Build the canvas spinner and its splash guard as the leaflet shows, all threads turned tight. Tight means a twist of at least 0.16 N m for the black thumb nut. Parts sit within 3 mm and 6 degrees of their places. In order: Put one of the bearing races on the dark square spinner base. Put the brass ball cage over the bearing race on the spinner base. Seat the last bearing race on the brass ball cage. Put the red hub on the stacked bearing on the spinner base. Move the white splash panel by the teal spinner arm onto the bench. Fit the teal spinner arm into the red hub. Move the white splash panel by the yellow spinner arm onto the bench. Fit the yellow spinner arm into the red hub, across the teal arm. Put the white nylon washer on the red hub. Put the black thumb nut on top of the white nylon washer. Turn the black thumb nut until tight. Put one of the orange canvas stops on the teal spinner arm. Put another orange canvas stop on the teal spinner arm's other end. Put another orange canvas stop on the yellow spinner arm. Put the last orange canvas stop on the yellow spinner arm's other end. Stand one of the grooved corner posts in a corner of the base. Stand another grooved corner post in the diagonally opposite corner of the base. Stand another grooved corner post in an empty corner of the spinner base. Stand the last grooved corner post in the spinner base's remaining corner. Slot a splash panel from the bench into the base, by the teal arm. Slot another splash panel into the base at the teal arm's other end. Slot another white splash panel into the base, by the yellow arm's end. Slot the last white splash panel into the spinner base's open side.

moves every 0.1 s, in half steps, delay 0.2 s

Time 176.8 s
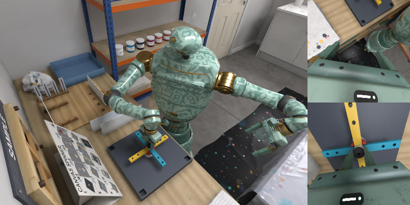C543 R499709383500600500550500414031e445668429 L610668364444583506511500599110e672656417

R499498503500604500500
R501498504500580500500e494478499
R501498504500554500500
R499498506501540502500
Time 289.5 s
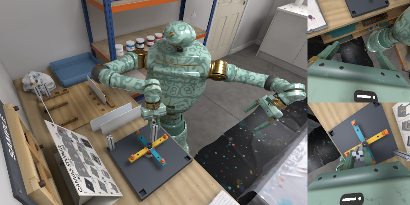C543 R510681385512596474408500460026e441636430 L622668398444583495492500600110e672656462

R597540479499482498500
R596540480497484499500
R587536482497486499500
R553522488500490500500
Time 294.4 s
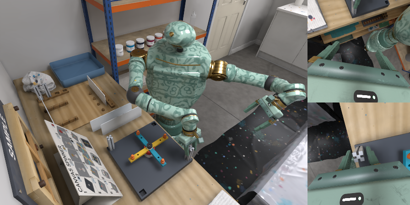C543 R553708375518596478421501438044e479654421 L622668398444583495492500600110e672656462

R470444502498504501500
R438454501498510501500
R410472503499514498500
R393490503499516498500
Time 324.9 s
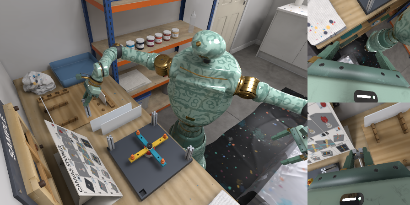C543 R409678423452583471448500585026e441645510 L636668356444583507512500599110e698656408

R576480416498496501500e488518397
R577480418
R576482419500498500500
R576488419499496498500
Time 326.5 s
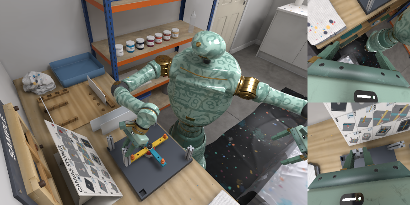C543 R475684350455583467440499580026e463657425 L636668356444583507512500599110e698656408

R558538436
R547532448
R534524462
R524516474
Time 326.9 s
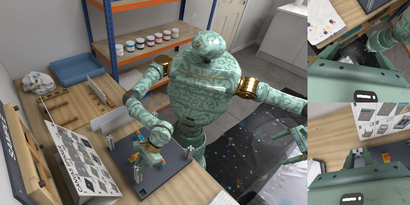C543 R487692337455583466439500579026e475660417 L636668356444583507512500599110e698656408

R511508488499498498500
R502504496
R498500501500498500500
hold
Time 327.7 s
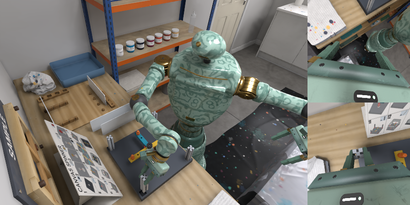C543 R493696331456583465438500578026e483661413 L636668356444583507512500599110e698656408

R501518497499500503500
R495516496
R495514496
R496510498
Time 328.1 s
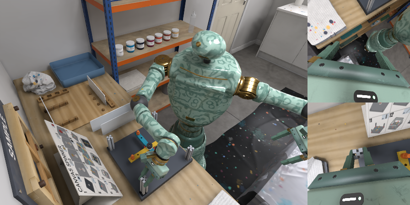C543 R493700330455582465438499579026e484663413 L636668356444583507512500599110e698656408

R498508501
hold
hold
hold
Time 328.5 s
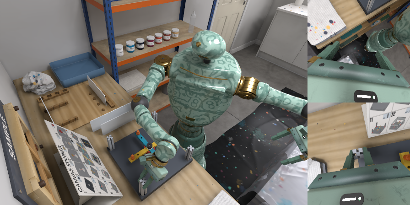C543 R492702329455582465438499579026e485664413 L636668356444583507512500599110e698656408

hold
hold
hold
R499496503
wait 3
R499508503
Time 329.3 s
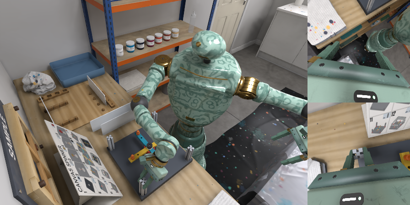C543 R492702329455582465438500579026e484664413 L636668356444583507512500599110e698656408

R499518503
R501520502
R501516502
R501510502
R499502503502498499500
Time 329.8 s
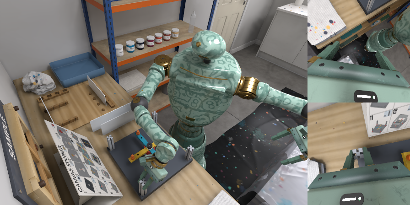C543 R492706329455582465438500579026e485666413 L636668356444583507512500599110e698656408

hold
hold
R502498503500500500518
hold
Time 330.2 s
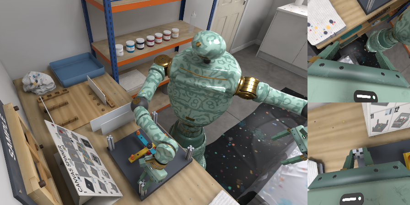C543 R492707329455582464438500578026e484666414 L636668356444583507512500599110e698656408

hold
hold
hold
hold
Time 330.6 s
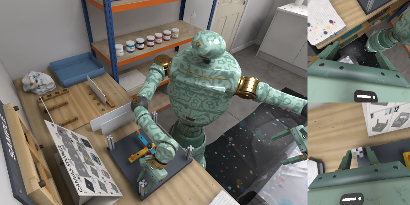C543 R492707329455582464438500578044e484666414 L636668356444583507512500599110e698656408

hold
hold
hold
hold
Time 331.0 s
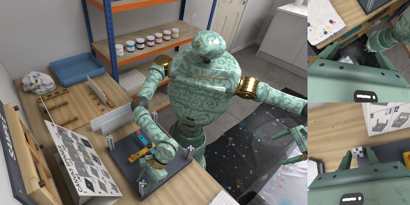C543 R492707329455582464438500578044e484666414 L636668356444583507512500599110e698656408

hold
hold
hold
hold
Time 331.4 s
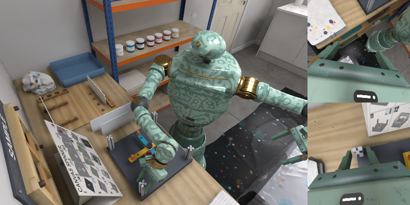C543 R492707329455582464438500578044e484666414 L636668356444583507512500599110e698656408

R498488501
R498476501
R498458501
R493446507502500499500
R473452531505500494500
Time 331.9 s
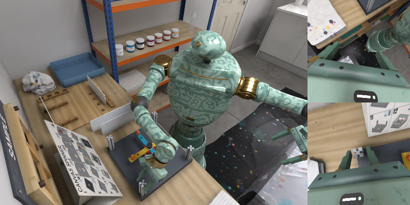C543 R492704329455582464438500578044e484665414 L636668356444583507512500599110e698656408

R452470557508502490500e432490532
R434486574511502488500
R427496584513500484500
R425502588515500483500
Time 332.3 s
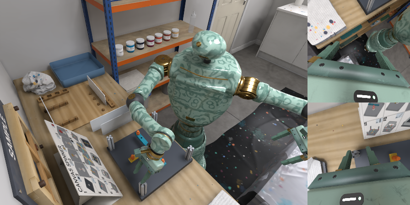C543 R485695337459586468438500578044e471662419 L636668356444583507512500599110e698656408

R425504588515500483500
R425502588515502483500
R425502588516502484500
R425502588518500483500
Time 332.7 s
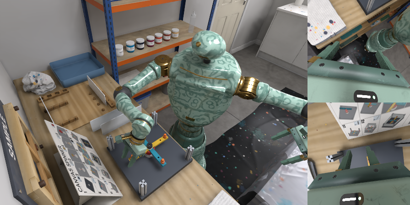C543 R469695356471593476437501578044e455662435 L636668356444582507512500599110e698656408

R426502590516500481500
R426502590515502483500
R425502588515502483500
R426504587515500483500
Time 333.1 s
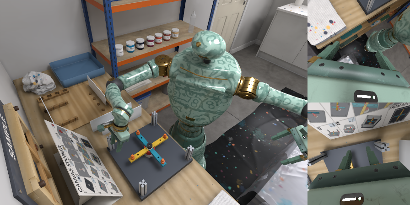C543 R454695374483597486438500578044e444660452 L636668356444582507512500599110e698656408

R430504582513500484500
R440510572513500487500e486502553
R453518559510500490500
R465524541507500493500
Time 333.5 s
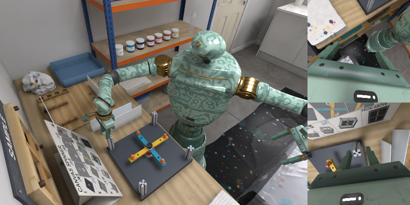C543 R438696392495600495438501578044e439659466 L636668356444583507512500599110e698656408

R478522525504502495500
R489514512503502498500
hold
R501500502
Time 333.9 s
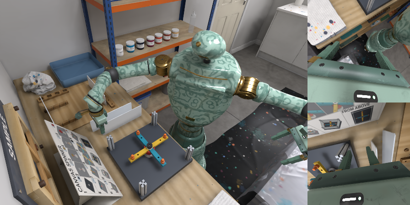C543 R432700400500600499438501579044e438660471 L636668356444583507512500599110e698656408

hold
R502500503500500500478
R507500510
R512502521
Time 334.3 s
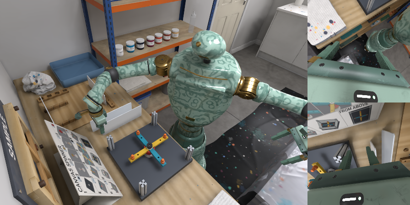C543 R432701400500600500438500579041e438660471 L636668356444583507512500599110e698656408

R521502534
R527502542
R532504551
R536506560
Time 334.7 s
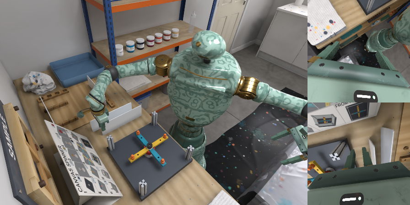C543 R434702404500600500438500579022e437660475 L636668356444583507512500599110e698656408

R540506565
R541504567
R542504565
R542506565500498500500
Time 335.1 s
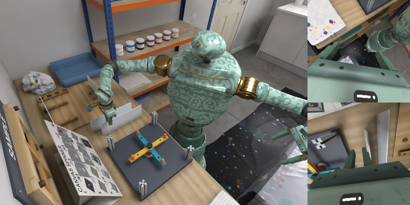C543 R442703416500600500438500579022e437657488 L636668356444583507512500599110e698656408

R541506567
R539508563
R530522547
R519538531
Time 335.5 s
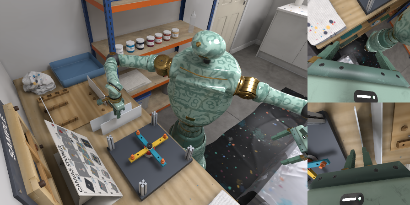C543 R451704430499600499438500578022e438651502 L636668356444583507512500599110e698656408

R507544514
R503540505
R500530500
R500520500
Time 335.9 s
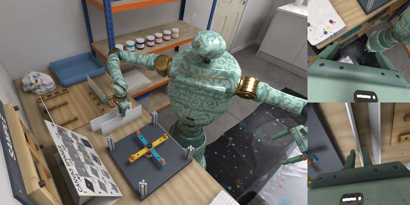C543 R455711437499600500438500578022e440648508 L636668356444583507512500599110e698656408

R500510500
hold
hold
hold
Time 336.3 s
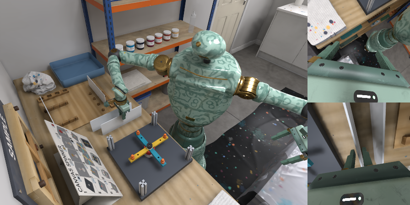C543 R455716437499600500438500578022e440650507 L636668356444583507512500599110e698656408

hold
R500500500
hold
hold
hold
R500500500500500500478
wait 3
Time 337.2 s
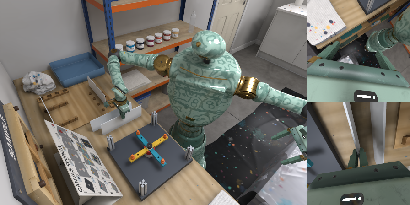C543 R455716437499600500438500578003e439650507 L636668356444583507512500599110e698656408

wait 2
R500488500
R500476500
R500460500
R505446497
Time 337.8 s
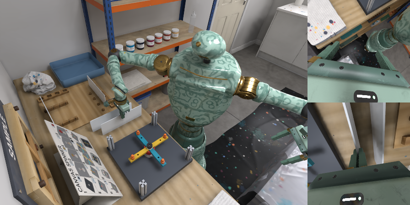C543 R455714437499600500438500578003e440649507 L636668356444583507512500599110e698656408

R515434483
R526426467
R536422453
R542420445
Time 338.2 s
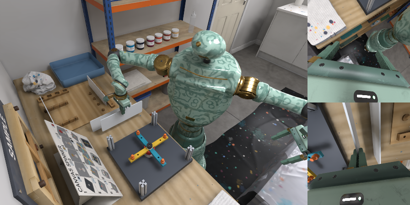C543 R457703435499600500438500578003e439649506 L636668356444583507512500599110e698656408

R546420439
R549424437e493482398
R556440433e502462397
R561456427e510450401
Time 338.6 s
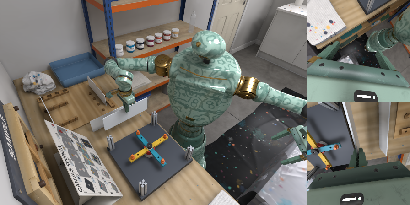C543 R466686423500600500438500578003e436653488 L636668356444583507512500599110e698656408

R565476421e519458400
R567492418e525472403
R570500415e534478401
R569500414
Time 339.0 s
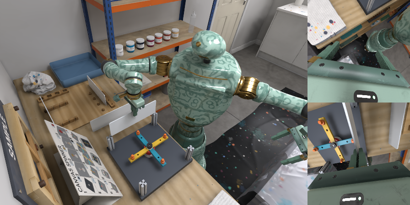C543 R479678407499600501438499578003e438644465 L636668356444583507512500599110e698656408

R569500414
R569500414
R570502415
R569502416e567506420
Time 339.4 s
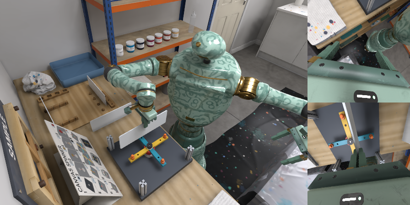C543 R494678388499600501438498578003e447640444 L636668356444583507512500599110e698656408

R567502418e570510428
R565502421e575510432
R557502432
R548504443
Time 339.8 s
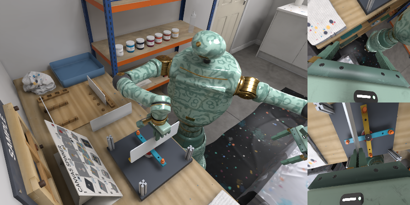C543 R508678370499600501438498578003e462639426 L636668356444583507512500599110e698656408

R534506457
R522510473
R511510485497500499500
hold
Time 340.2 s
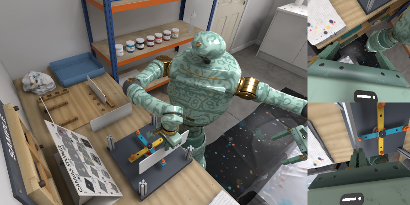C543 R517679359499600501438499578003e475639416 L636668356444583507512500599110e698656408

hold
hold
hold
hold
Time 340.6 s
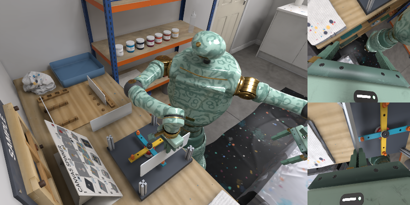C543 R518680358499600500438500578003e477641415 L636668356444583507512500599110e698656408

hold
R504500495
R509502489
R516504484499500498500
R516506481
R513510487
R509514492
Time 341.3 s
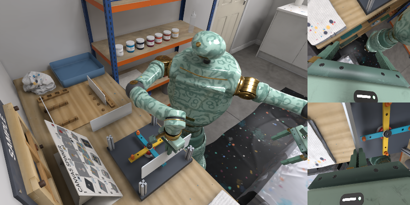C543 R520681356499600500438500578003e480641414 L636668356444583507512500599110e698656408

R505514497
R502514499502500499500
R500512500
R498508501
